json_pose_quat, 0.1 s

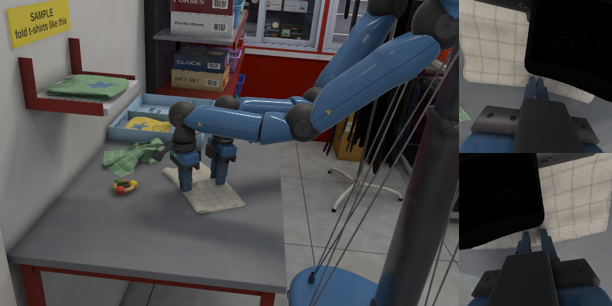R 544 61 835, 5 4 -100, 59 -81 0, 24. L 631 125 834, -5 -4 -100, -59 81 0, 5. Base. Camera 457 1141 1443, 5 -90 -43, -99 -8 7
{"right": {"position": [0.544, 0.061, 0.835], "rotation": [0.010, -0.951, -0.309, -0.031], "gripper": 0.024}, "left": {"position": [0.631, 0.125, 0.834], "rotation": [0.031, 0.310, -0.950, 0.012], "gripper": 0.005}, "base": [0.000, 0.000, 0.000]}

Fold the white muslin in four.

{"right": {"position": [0.544, 0.061, 0.834], "rotation": [0.009, -0.951, -0.309, -0.031], "gripper": 0.034}, "left": {"position": [0.631, 0.126, 0.832], "rotation": [0.034, 0.311, -0.950, 0.012], "gripper": 0.006}}
